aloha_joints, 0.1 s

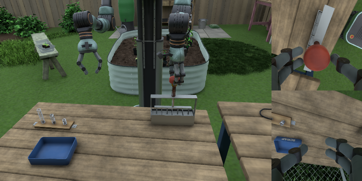R joints 19 -2 90 6 -90 -111, 586 -196 257, 31 13 -94, -39 92 0, 31, tips 0 -25 145, 12 24 146, -12 24 146. L joints 35 -5 64 -4 -99 23, 598 196 241, 0 0 -100, -93 -36 0, 49, tips 0 34 145, 12 -33 146, -12 -32 146. Torso joints 890. Base. Camera 1347 181 618, -84 -18 -50, -19 98 -4
[0.615, -0.085, 1.118, -0.069, -1.733, 0.401, 0.39, 0.000, 0.034, 0.145, 0.012, -0.033, 0.146, -0.012, -0.032, 0.146, 0.326, -0.029, 1.576, 0.105, -1.579, -1.945, 0.25, 0.000, -0.025, 0.145, 0.012, 0.024, 0.146, -0.012, 0.024, 0.146, 0.890, 0.000, 0.000, 0.000]

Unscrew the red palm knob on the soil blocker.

[0.618, -0.085, 1.113, -0.070, -1.732, -0.104, 0.39, 0.000, 0.034, 0.145, 0.012, -0.033, 0.146, -0.012, -0.033, 0.146, 0.326, -0.029, 1.577, 0.106, -1.579, -1.945, 0.25, 0.000, -0.025, 0.145, 0.012, 0.024, 0.146, -0.012, 0.024, 0.146, 0.890, 0.000, 0.000, 0.000]
